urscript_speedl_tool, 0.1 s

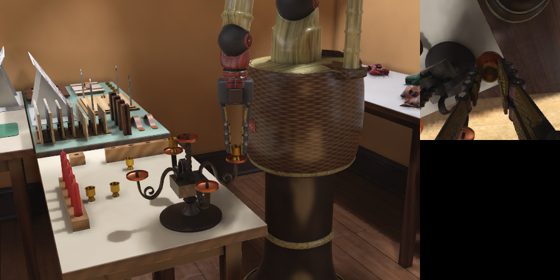R 57 432 1229, 1 100 0, 100 -1 -3, 27. Base. Camera 1378, -1 32 95, 100 3 0

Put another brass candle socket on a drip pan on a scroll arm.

speedl(in_tool([0.000, 0.000, 0.000, 0.00, 0.00, 0.00]), a=5)
rq_move(180)
set_base([0.000, 0.000, 0.00])
